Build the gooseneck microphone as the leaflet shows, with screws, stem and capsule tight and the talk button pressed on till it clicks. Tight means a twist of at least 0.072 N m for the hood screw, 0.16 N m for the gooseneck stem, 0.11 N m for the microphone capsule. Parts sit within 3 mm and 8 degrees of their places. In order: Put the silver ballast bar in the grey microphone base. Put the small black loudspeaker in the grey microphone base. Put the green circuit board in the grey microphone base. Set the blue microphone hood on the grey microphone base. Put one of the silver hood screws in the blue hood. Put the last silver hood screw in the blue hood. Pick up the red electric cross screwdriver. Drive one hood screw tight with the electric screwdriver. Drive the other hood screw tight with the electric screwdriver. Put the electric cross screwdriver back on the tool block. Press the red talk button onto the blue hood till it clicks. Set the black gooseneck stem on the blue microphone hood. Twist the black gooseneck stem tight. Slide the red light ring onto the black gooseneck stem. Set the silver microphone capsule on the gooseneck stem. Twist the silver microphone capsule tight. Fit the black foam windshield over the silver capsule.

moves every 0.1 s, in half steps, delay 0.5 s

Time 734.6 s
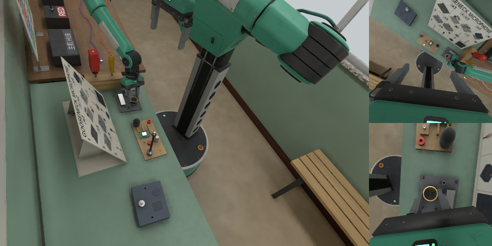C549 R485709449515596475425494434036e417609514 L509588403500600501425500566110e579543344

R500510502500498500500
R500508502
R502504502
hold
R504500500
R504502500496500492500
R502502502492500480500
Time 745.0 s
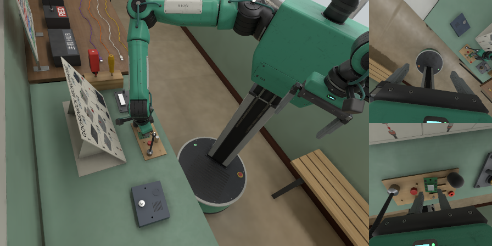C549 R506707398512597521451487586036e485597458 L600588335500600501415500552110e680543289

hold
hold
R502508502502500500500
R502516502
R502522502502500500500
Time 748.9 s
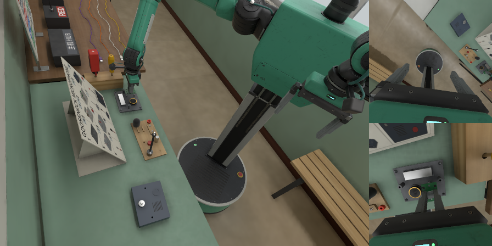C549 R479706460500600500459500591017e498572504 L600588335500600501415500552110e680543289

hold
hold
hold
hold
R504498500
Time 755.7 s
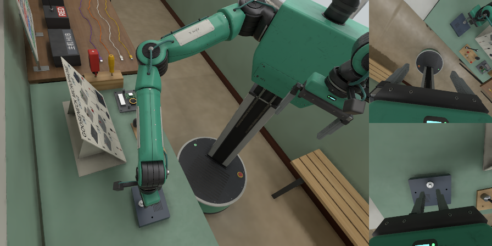C549 R513698315500600500459500591029e502607400 L601588335500600501415500552110e680543289

hold
hold
R500498504
hold
hold
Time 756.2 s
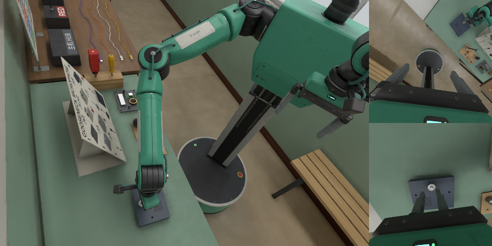C549 R513701314499600500459500591029e504609399 L600588335500600501415500552110e680543289

hold
R500506502500500500514
R498514504
R498528506
R496538504
R498536504
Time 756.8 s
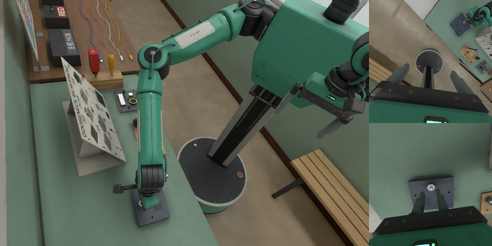C549 R513701314499600500459500591029e503609400 L600588335500600501415500552110e680543289

R500526504
R502516502
R502508502
hold
hold
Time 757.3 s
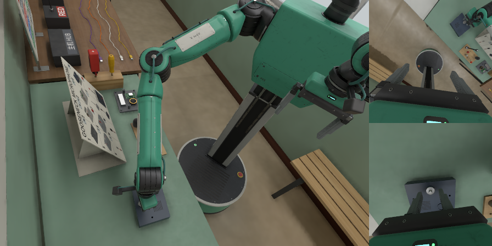C549 R512707315500600500459500591043e505612399 L600588335500600501415500552110e680543289

R500498502500502500460
R500498502500502500460
R502498500500500500465
hold
R502498502
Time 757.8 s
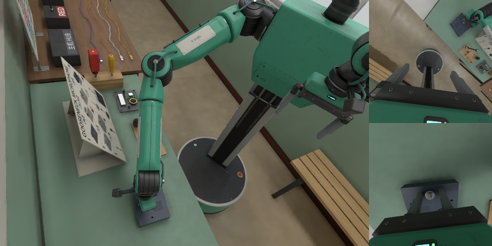C549 R512711315499600500459500591043e507614398 L600588335500600501415500552110e680543289

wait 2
R502488502
R502472502
R500436502
R500402506
R494380512e462438519
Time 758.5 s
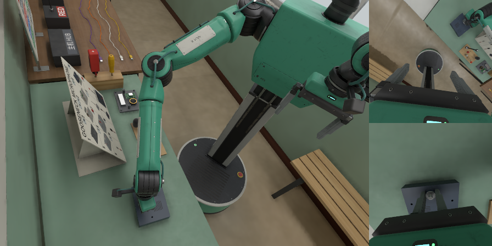C549 R512711315500600500459500591025e507614398 L600588335500600501415500552110e680543289

R492376520502498500500e461434523
R483376530
R477384542
R465396559500498498500
R454416577
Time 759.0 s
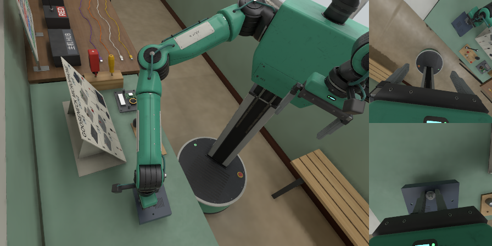C549 R512699315499600499459500591025e502608401 L600588335500600501415500552110e680543289

R444444595
R438470603
R436492607
R440508609500498500500
R444514609e490484598
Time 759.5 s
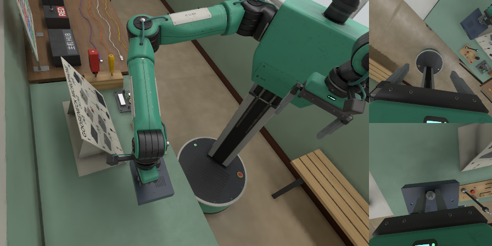C549 R504667327499600500458500591025e488590419 L600588335500600501415499552110e680543289

R448516611
R454514613
R459516617502498500500
R463516617
R469516619
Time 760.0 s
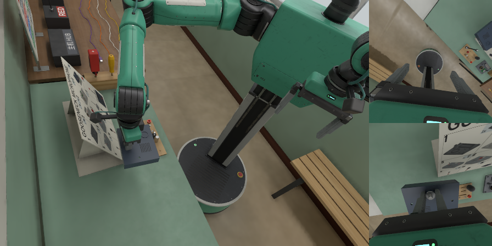C549 R488663355499600499457500590025e483585448 L600588335500600501415500552110e680543289

R475516620
R481516622
R487516622500498498500
R489518624
R493524622
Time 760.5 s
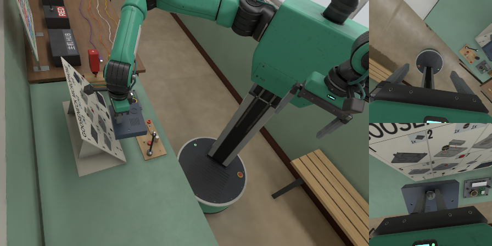C549 R476668386499600500456500590025e486581476 L600588335500600501415500552110e680543289

R493532620502498500500
R496544612
R496558604
R496576584
R497586560
